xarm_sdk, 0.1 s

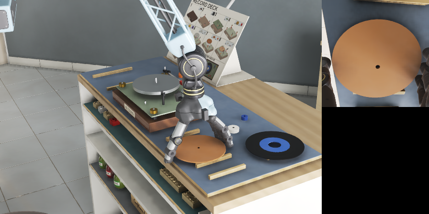R 667 -380 31, 5 1 -100, 97 25 5, 152, tips 0 -98 173, 30 95 175, 0 97 175, -30 96 175. Base. Camera 291 -1661 795, 19 89 -42, 97 -22 -4
arm.set_servo_cartesian([666.9, -380.0, 30.6, 177.3, 0.2, 104.4])
arm.set_gripper_position(850)
arm.move_thumb(0.0, -97.6, 173.2)
arm.move_index(30.3, 95.3, 175.1)
arm.move_middle(0.0, 96.9, 174.6)
arm.move_ring(-30.3, 96.0, 174.7)
base.move(0.0, 0.0, 0.0)

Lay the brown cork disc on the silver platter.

arm.set_servo_cartesian([663.9, -380.2, 30.6, 177.3, 0.2, 104.4])
arm.set_gripper_position(844)
arm.move_thumb(0.0, -87.6, 176.2)
arm.move_index(30.3, 84.8, 178.1)
arm.move_middle(0.0, 85.8, 178.2)
arm.move_ring(-30.3, 85.5, 178.2)
